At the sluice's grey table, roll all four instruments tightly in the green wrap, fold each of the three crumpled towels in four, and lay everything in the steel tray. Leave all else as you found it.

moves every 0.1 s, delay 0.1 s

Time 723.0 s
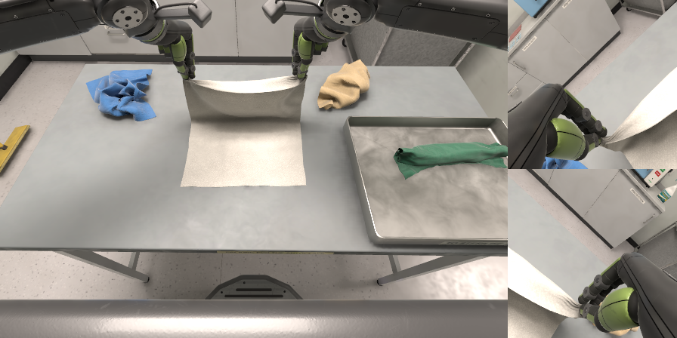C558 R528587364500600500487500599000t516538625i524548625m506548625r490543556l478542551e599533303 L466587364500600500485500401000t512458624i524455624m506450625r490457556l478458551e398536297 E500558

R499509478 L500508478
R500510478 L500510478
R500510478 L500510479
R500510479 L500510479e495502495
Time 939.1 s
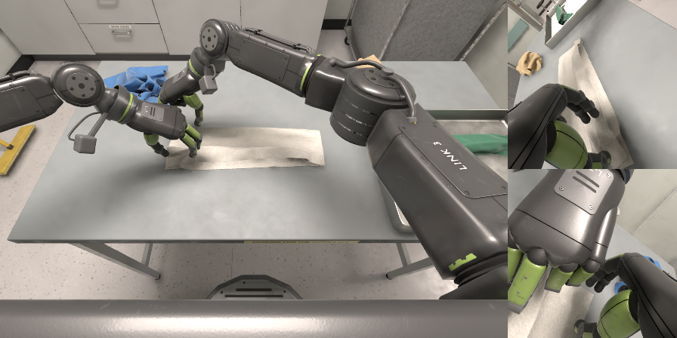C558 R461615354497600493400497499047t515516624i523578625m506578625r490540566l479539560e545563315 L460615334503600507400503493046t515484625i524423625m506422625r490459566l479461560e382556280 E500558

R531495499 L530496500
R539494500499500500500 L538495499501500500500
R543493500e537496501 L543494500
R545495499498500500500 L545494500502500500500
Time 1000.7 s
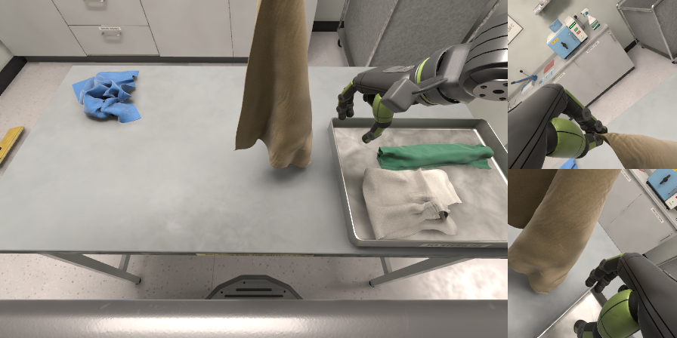C558 R549585326500600501459499591046t515516625i524577625m506577625r490540566l478539559e629544271 L505518341500598518490518402000t514459625i525454624m508450625r490457556l478459551e432500298 E500558

L475522499498500500500
L475521498498500500500
L474522498498500500500
L474522498498500500500e474514496
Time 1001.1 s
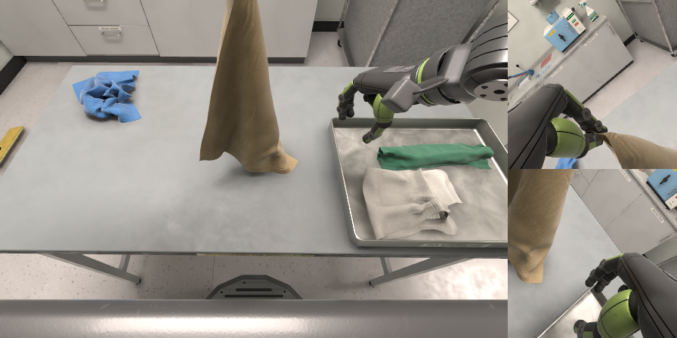C558 R549585326500600501459499591046t515516625i524577625m506577625r490540566l478539559e629544271 L495528341500599516490516402000t514459625i525454624m508450625r490457556l478459551e421506299 E500558

L474522498497500500500e475513495
L474522498
L474522499498500500500
L474523499498500501500
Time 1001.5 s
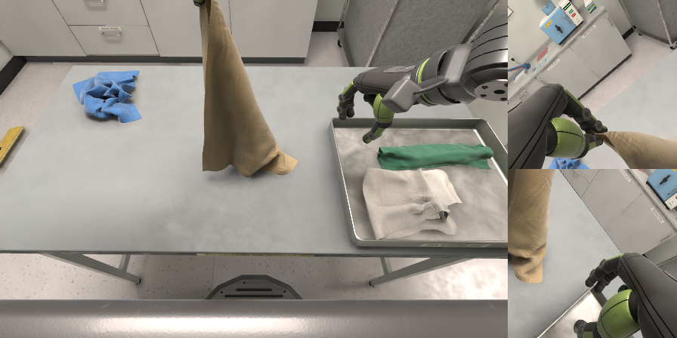C558 R549585326500600501459499591046t515516625i524577625m506577625r490540566l478539559e629544271 L484538341501599513490513401000t514459625i525454624m508450625r490457556l478459551e409513297 E500558

L475523498498500501500
L475523498498500500500
L475523498498500500500
L475523499498500500500
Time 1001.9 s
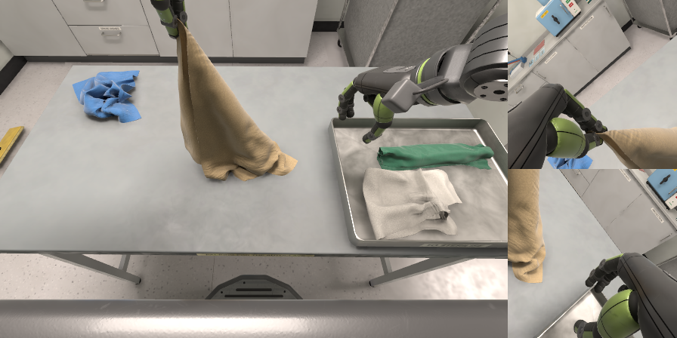C558 R549585326500600501459499591046t515516625i524577625m506577625r490540566l478539559e629544271 L474547340500600510490510401000t514459625i525454624m508450625r490457556l478459551e399521294 E500558

L476523499498500500500
L476523499
L476523498499500500500
L476523498498500500500
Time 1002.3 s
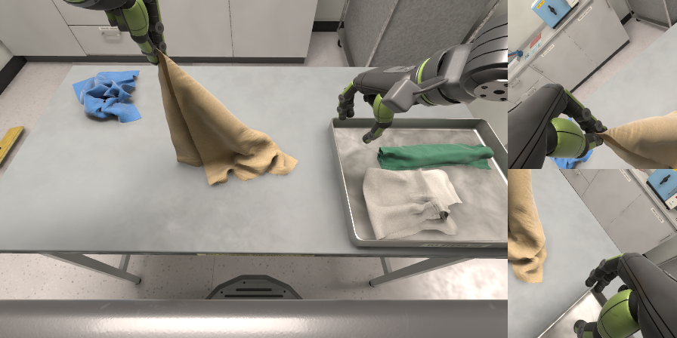C558 R549585326500600501459499591046t515516625i524577625m506577625r490540566l478539559e629544271 L462560340500600507490507401000t514459625i525454624m508450625r490457556l478459551e390529289 E500558

L476524498
L476524499499500500500
L476523499498500500500
L476523499
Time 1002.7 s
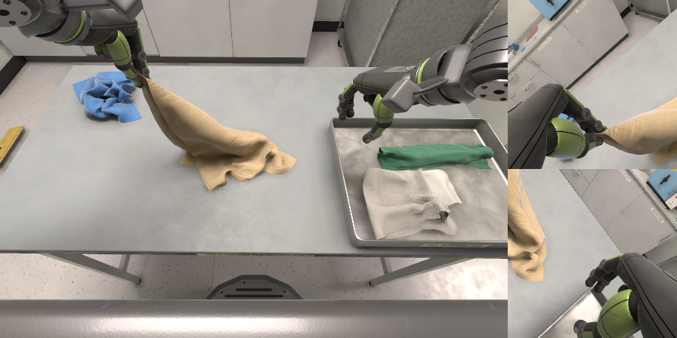C558 R549585326500600501459499591046t515516625i524577625m506577625r490540566l478539559e629544271 L452570340500600505490505401000t514459625i525454624m508450625r490457556l478459551e382537281 E500558

L477524499499500500500
L477524498
L477524498499500500500
L477524499
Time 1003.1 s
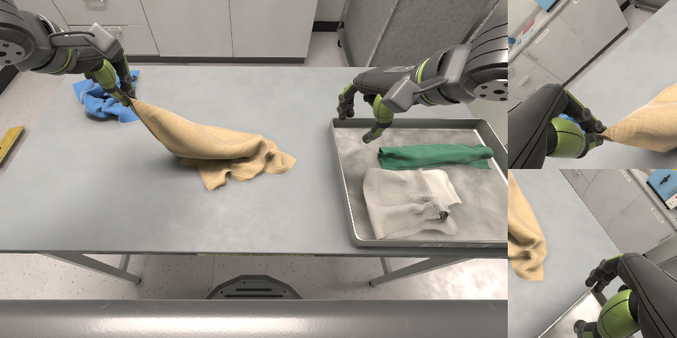C558 R549585326500600501459499591046t515516625i524577625m506577625r490540566l478539559e629544271 L442581339500600503490503401000t514459625i525454624m508450625r490457556l478459551e377543272 E500558

L477524499
L477523498
L477523498499500500500
L477524499
